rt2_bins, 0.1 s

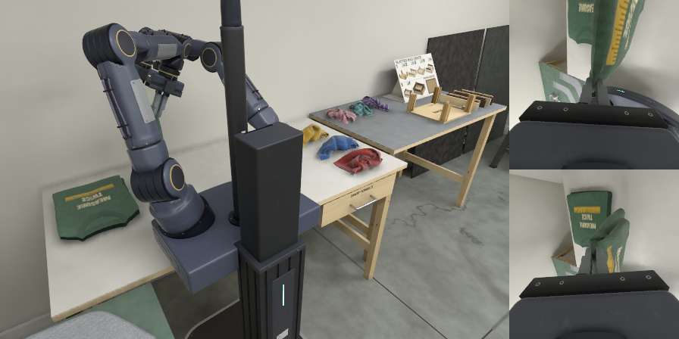R 577 86 1225, -1 47 -88, 1 -88 -47, 7. L 344 84 1226, -1 47 -88, 0 -88 -47, 7. Base. Camera -681 407 1589, 71 -49 -50, -58 -81 -3

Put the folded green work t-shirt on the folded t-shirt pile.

0 128 128 128 128 128 128 238 128 128 128 128 128 128 240 130 131 129
